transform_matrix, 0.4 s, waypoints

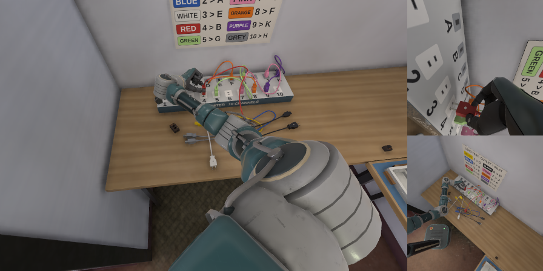R 556 -498 97, -48 -64 -60, 77 -64 7, 6, tips 16 32 124, 16 60 125, 7 45 63, -10 43 56, -22 42 50. Base. Head -45 57. Camera 104 -54 692, 38 -38 -84, -71 -71 0
matrix: 0.432 0.767 -0.476 0.556 0.427 -0.638 -0.641 -0.498 -0.794 0.073 -0.603 0.097; gripper: 0.006; thumb: 0.016 0.032 0.124; index: 0.016 0.060 0.125; middle: 0.007 0.045 0.063; ring: -0.010 0.043 0.056; little: -0.022 0.042 0.050
base: 0.000 0.000 0.000
head: -0.783 1.001

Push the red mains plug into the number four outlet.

matrix: 0.432 0.768 -0.473 0.555 0.428 -0.637 -0.641 -0.498 -0.794 0.075 -0.604 0.089; gripper: 0.000; thumb: 0.016 0.043 0.121; index: 0.018 0.049 0.121; middle: 0.007 0.046 0.063; ring: -0.010 0.042 0.056
